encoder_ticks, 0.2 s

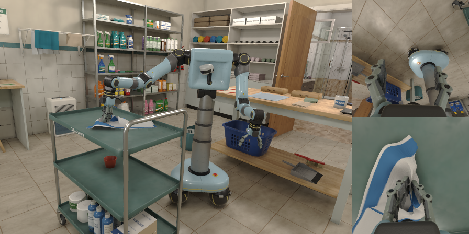R joints 44 42 50 24 -90 16, 520 -661 837, 8 -16 -98, -68 -73 7, 3. L joints 24 0 76 0 -110 0, 450 242 693, -23 0 -97, 0 -100 0, 104. Torso joints 416. Camera 1790 -269 1233, -96 2 -27, 0 100 6
2549,2526,2612,2324,1024,2230,3,2318,2048,2915,2047,793,2048,104,416

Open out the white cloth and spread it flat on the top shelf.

2543,2532,2616,2335,1026,2251,5,2318,2048,2915,2047,794,2048,104,416
